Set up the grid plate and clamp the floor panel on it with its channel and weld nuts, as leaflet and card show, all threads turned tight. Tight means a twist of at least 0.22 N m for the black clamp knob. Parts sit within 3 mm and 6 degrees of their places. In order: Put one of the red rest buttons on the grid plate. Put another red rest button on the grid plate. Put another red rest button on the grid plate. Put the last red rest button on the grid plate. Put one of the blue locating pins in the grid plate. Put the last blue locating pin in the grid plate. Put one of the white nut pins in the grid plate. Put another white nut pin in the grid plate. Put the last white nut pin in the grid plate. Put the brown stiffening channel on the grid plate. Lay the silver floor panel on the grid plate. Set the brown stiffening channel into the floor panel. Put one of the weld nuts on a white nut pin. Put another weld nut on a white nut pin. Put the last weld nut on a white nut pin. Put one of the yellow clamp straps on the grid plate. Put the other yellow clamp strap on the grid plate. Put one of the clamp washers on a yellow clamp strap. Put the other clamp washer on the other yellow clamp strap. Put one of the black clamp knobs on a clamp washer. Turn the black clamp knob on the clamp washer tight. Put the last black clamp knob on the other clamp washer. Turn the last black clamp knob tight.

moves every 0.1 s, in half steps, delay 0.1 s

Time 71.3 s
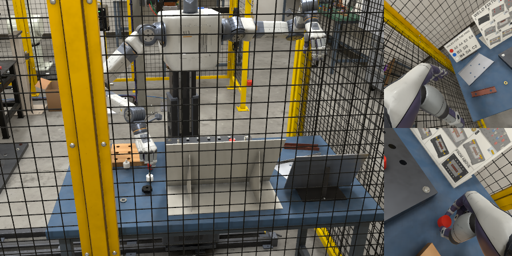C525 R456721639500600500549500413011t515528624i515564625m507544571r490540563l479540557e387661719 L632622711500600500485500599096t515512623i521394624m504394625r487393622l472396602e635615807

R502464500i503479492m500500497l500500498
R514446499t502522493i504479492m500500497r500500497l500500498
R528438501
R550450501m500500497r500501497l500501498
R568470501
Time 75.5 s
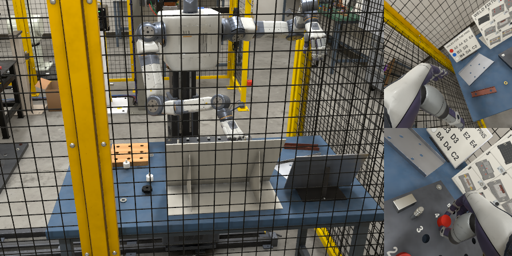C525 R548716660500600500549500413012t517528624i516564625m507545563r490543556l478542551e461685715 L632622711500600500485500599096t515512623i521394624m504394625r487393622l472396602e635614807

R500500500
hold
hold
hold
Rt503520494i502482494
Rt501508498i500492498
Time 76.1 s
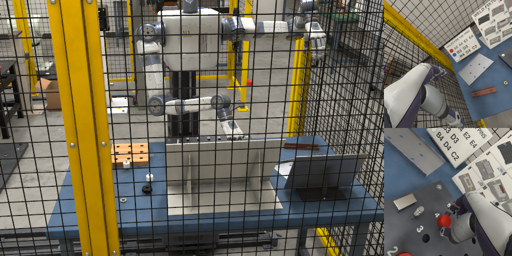C525 R548716660500600500549500413012t517528624i516564625m507545563r490543556l478542551e463686719 L632622711500600500485500599096t515512623i521394624m504394625r487393622l472396602e635615807

Rt500499500i500501500
Rt500497500i501503500
Rt500496500i501504500
Rt499495500i500506500m500499504r500499504l501498502
Ri499505500m500499506l500499503
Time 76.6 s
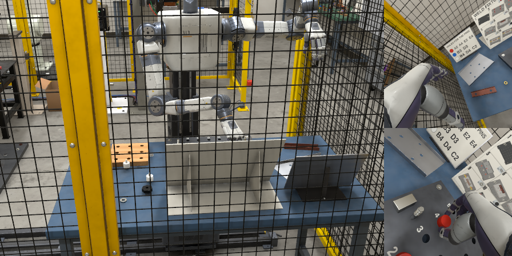C525 R548716660500600500549500413017t517524624i517567625m507545563r490543556l478542551e463686719 L632622711500600500485500599096t515512623i521394624m504394625r487393622l472396602e635615807

Rt499498500r500498507l501498505
Rt499500500i499501500m499500506l500499503
R500486500m499500505r500500504
R498468500m499500505r500500502l500500502e491492476
R484456505m500500502r500500502e468488458
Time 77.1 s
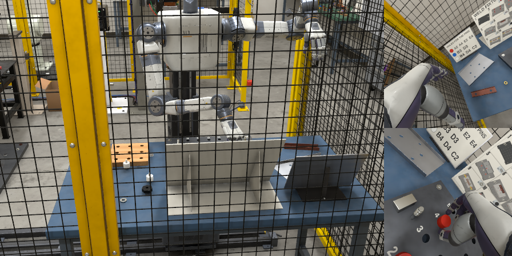C525 R548714660500600500549500413022t515521624i515572625m506544572r490541563l478540556e463685717 L632622711500600500485500599096t515512623i521394624m504394625r487393622l472396602e635615807

R467458512500496500500m500500502r500500502e452490460
R449470517500494500500m500500501r500500502l501500502e441498479
R439484521500494500500e427496482
R423498526502494500500e409498491
R407502531502492500500l500499501
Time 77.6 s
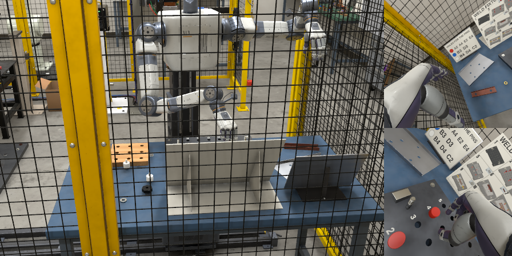C525 R537707664500600499552499415021t515521624i515572625m506544574r490541566l479540559e446684710 L632622711500600500485500599096t515512623i521394624m504394625r487393622l472396602e635615807

R398506535502490500500
R394504535500490500500
R392504536500490500500
R392506536500490502500
R392506534500490502500
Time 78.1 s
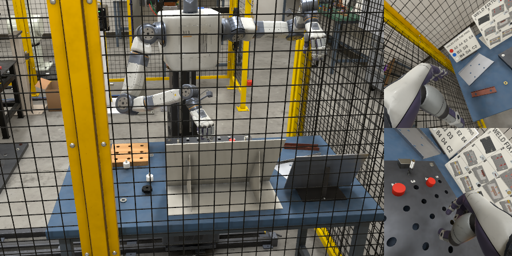C525 R510708673501600500559499419021t515521624i515572625m506544574r490541566l478539560e416682719 L632622711500600500485500599096t515512623i521394624m504394625r487393622l472396602e635615807

R390506534502490500500
R389506530502488500500e371426533
R387506526500488500500e375406528
R389506522500490500500e381390526
R389506518502490500500
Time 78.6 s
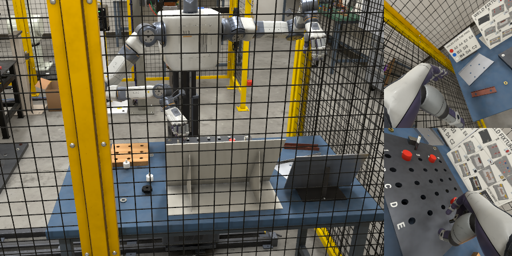C525 R484709680500600500566499425021t515521624i515572625m506544574r490541566l478539560e389667726 L632622711500600500485500599096t515512623i521394624m504394625r487393622l472396602e635615807

R389506514502490500500
R384506508500490500500
R382506504500490502500
R386504498500490502500
R394504493500490500500
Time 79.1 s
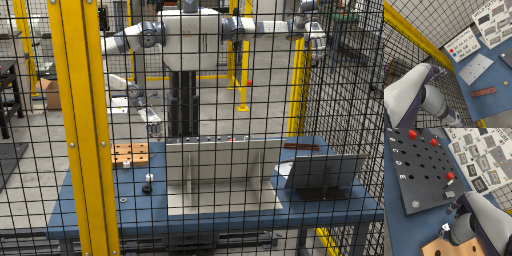C525 R454710683500600500573500431021t515521624i515572625m506544574r490541566l478539560e366628728 L632622711500600500485500599096t515512623i521394624m504394625r487393622l472396602e635615807

R399504491500490498500e512366455 Le500500502
R404504493502490500500e504418498
R414502492502492500500e495458524
R424504494502494500500
R423504492500494502500
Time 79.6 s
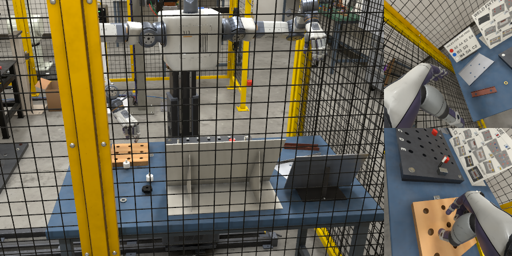C525 R427711681501600500579500438021t515521624i515572625m506544574r490541566l478539560e366598724 L632623711500600500485500599096t515512623i521394624m504394625r487393622l472396602e635615807

R419504488500494502500
R415504486500492500500
R403504487500492500500
R393506485500490500500
R389506484500490500500
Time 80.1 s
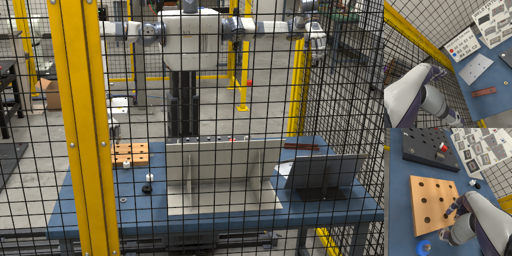C525 R405712678500600500583500444021t515521624i515572625m506544574r490541566l478539560e364597731 L632622711500600500485500599096t515512623i521394624m504394625r487393622l472396602e635615807

R393506481500490500500
R415504486
R441504491500496502500
R470504496
R488502499500498500500
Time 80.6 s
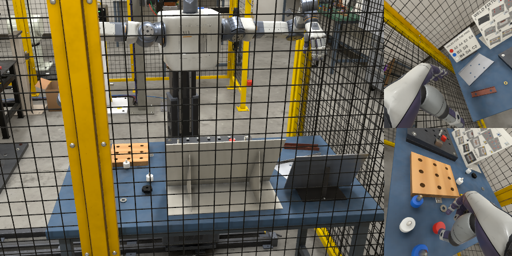C525 R384713675501600500586500449021t515521624i515572625m506544574r490541566l478539560e364599731 L632622711500600500485500599096t515512623i521394624m504394625r487393622l472396602e635615807

hold
hold
R502516498
R502532498
R502538500
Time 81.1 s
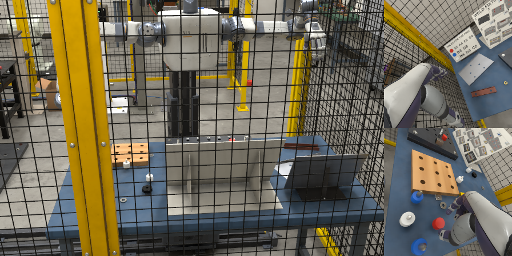C525 R383715674501600500586500449021t515521624i515572625m506544574r490541566l478539560e364602729 L632622711500600500485500599096t515512623i521394624m504394625r487393622l472396602e635615807

R500532500
R500520500
hold
hold
hold
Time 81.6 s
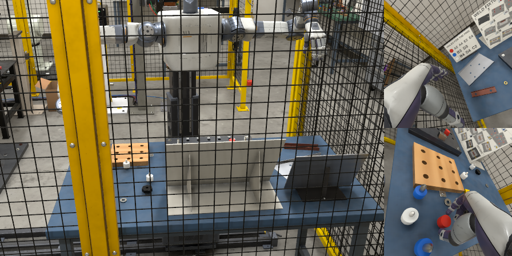C525 R383721674501600500586500449021t515521624i515572625m506544574r490541566l478539560e364605727 L632622711500600500485500599096t515512623i521394624m504394625r487393622l472396602e635615807

hold
R500500500
Re497506510 Le498500500
hold
R502498498500500500500e497506510
R500502502e497508510 Le498504498
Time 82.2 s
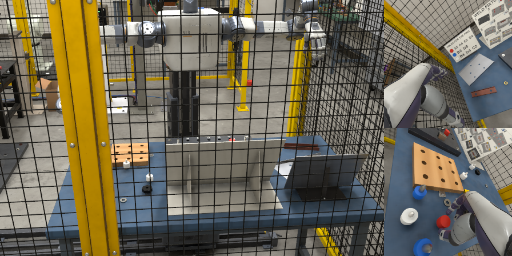C525 R383721674500600500586500449021t515521624i515572625m506544574r490541566l478539560e364606729 L632622711500600500485500599096t515512623i521394624m504394625r487393622l472396602e635615807

Re497508510
hold
Re497508512 Le498502500
hold
R500498498e497510514 Le498500500
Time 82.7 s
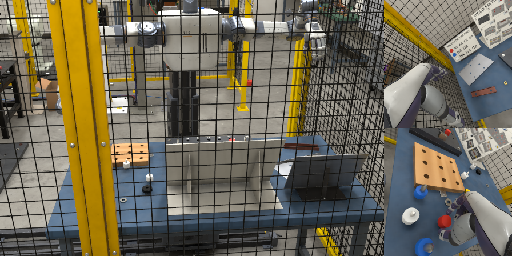C525 R383721674500600500586500449021t515521624i515572625m506544574r490541566l478539560e363608731 L632622711500600500485500599096t515512623i521394624m504394625r487393622l472396602e635615806

Re499510512
Re495512516 Le498494506
hold
Re497512516 Le498496502
Re499516518
